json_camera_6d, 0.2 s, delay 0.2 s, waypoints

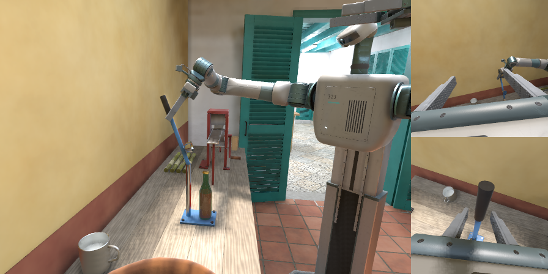R -158 -86 1060, -57 82 5, -12 -14 98, 59. L 362 -323 653, -96 1 27, 26 -22 94, 128. Camera 640, 2 -97 -23
{"right": {"position": [-0.158, -0.086, 1.060], "rotation": [-0.810, -0.558, -0.181, -0.122, -0.142, 0.982], "gripper": 0.059}, "left": {"position": [0.362, -0.323, 0.653], "rotation": [-0.065, -0.975, -0.214, 0.263, -0.224, 0.939], "gripper": 0.128}}

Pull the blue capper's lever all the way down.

{"right": {"position": [-0.182, -0.088, 1.057], "rotation": [-0.804, -0.567, -0.180, -0.120, -0.141, 0.983], "gripper": 0.058}, "left": {"position": [0.362, -0.323, 0.653], "rotation": [-0.064, -0.975, -0.214, 0.263, -0.224, 0.939], "gripper": 0.128}}
